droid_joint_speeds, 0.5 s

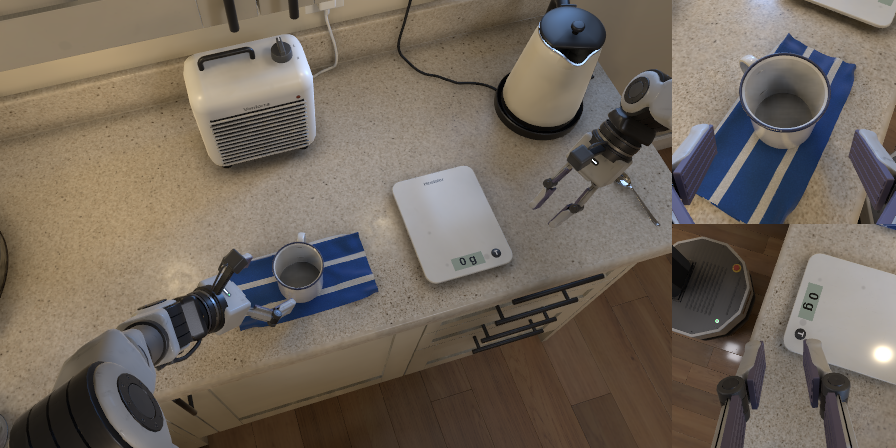R joints 131 13 81 24 -69 49, 587 -233 176, -20 54 -82, 94 34 0, 30. L joints 127 22 100 72 -41 -145, 622 226 107, 36 -71 -61, -89 -45 0, 96. Torso joints 716. Camera 262 216 992, 43 -12 -89, -28 -96 0

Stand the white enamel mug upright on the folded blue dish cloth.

[-0.01, 0.00, -0.01, 0.00, -0.01, 0.00, 0.69, 0.32, 0.32, -0.06, -1.14, 0.02, 0.81, 0.00, 0.000]
